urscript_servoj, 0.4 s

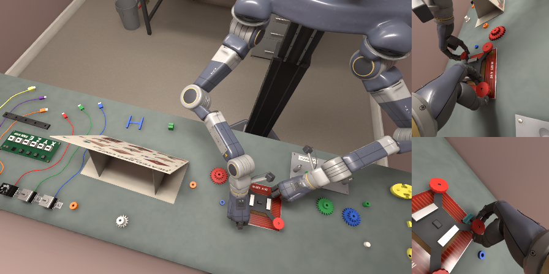R joints 21 57 -79 69 39 -54 30, 610 -38 47, -1 0 -100, 93 37 0, 35, tips 15 21 124, 24 71 125, 6 71 125, -9 40 61, -20 39 55. L joints 52 63 -102 95 67 -45 -9, 472 99 46, -1 0 -100, -58 81 1, 35, tips 16 -21 124, 24 -72 125, 6 -71 125, -10 -40 61, -21 -39 55. Torso joints 622. Base. Camera 789 -143 921, -45 -12 -88, -32 95 3
servoj([0.3678, 1.0021, -1.3727, 1.1989, 0.6764, -0.9462, 0.5152]) # right
rq_move(162) # right
set_thumb([0.015, 0.021, 0.124]) # right
set_index([0.024, 0.071, 0.125]) # right
set_middle([0.006, 0.071, 0.125]) # right
set_ring([-0.009, 0.040, 0.061]) # right
set_little([-0.020, 0.039, 0.055]) # right
servoj([0.9030, 1.0963, -1.7790, 1.6593, 1.1657, -0.7910, -0.1523]) # left
rq_move(161) # left
set_thumb([0.016, -0.021, 0.124]) # left
set_index([0.024, -0.072, 0.125]) # left
set_middle([0.006, -0.071, 0.125]) # left
set_ring([-0.010, -0.040, 0.061]) # left
set_little([-0.021, -0.039, 0.055]) # left
set_torso([0.622])
set_base([0.000, 0.000, 0.0000])

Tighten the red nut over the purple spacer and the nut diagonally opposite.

servoj([0.0649, 0.9440, -1.1534, 1.0750, 0.2085, -1.4153, 1.3493]) # right
rq_move(201) # right
set_thumb([0.017, 0.039, 0.120]) # right
set_index([0.023, 0.062, 0.124]) # right
set_middle([0.006, 0.063, 0.122]) # right
set_ring([-0.009, 0.041, 0.057]) # right
set_little([-0.021, 0.039, 0.052]) # right
servoj([0.7557, 1.1319, -1.6624, 1.3746, 1.7271, -1.0474, -1.1081]) # left
rq_move(201) # left
set_thumb([0.016, -0.038, 0.120]) # left
set_index([0.023, -0.063, 0.123]) # left
set_middle([0.006, -0.062, 0.122]) # left
set_ring([-0.010, -0.041, 0.057]) # left
set_little([-0.021, -0.040, 0.052]) # left
